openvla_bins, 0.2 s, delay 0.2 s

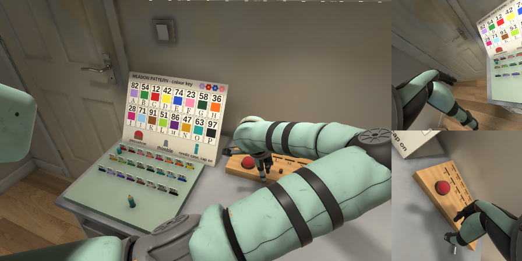R 212 132 728, 23 91 33, 48 -41 78, 18, tips 13 18 105, 13 61 106, 5 37 63. L -437 -5 545, 5 81 59, 36 54 -76, 81, tips 13 10 103, 18 -89 104, 3 -90 105. Base. Camera 639, -5 -80 -59

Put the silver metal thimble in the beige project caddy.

141 131 126 124 151 135 56 128 128 128 128 128 128 128 128 128 128 128 128 128 128 128 255 128 128 128 128 128 128 128 128 128 128 128 128
